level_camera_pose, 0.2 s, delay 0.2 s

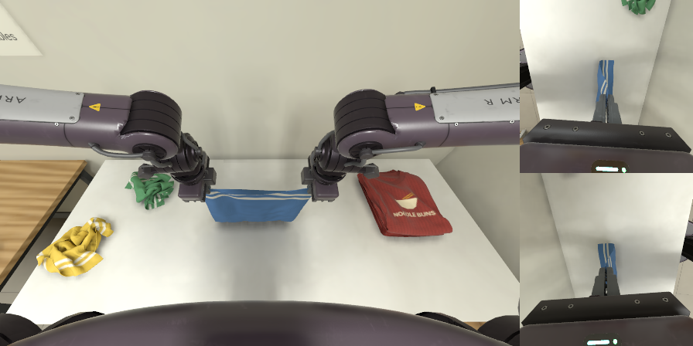R 143 448 293, 0 96 27, 0 27 -96, 2. L -148 449 293, 0 96 27, 0 -27 96, 2. Base. Head 0 52. Camera 1647, 0 79 61, 100 0 0
R536612323500596527500527404002 L463612323500596527500473596002 B500500500 E500500

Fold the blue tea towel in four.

R536619312500598519500519402000 L463619312500598520500480598000
